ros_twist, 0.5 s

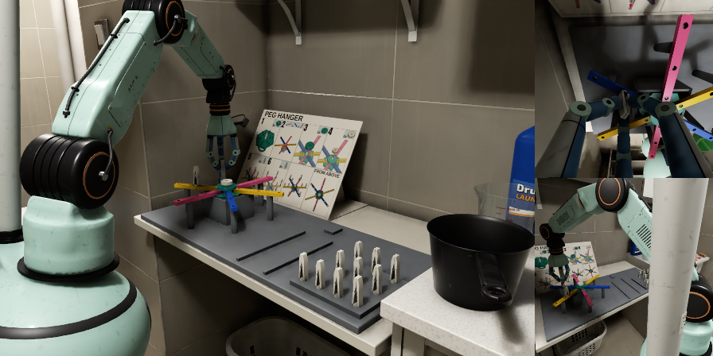R 491 269 145, -1 0 -100, -52 -85 0, 12, tips 0 -13 145, 13 8 146, -13 7 146. Base. Camera -288 -783 479, 65 71 -28, 73 -68 -2

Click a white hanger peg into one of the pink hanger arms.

twist: {linear: {x: -0.008, y: -0.021, z: 0.062}, angular: {x: 0.00, y: 0.00, z: 0.02}}
gripper: {position: 0.053}
thumb: {thumb_x: 0.000, thumb_y: -0.040, thumb_z: 0.001}
index: {index_x: 0.032, index_y: 0.018, index_z: 0.001}
middle: {middle_x: -0.032, middle_y: 0.019, middle_z: 0.000}
cmd_vel: {linear: {x: 0.000, y: 0.000}, angular: {z: 0.000}}
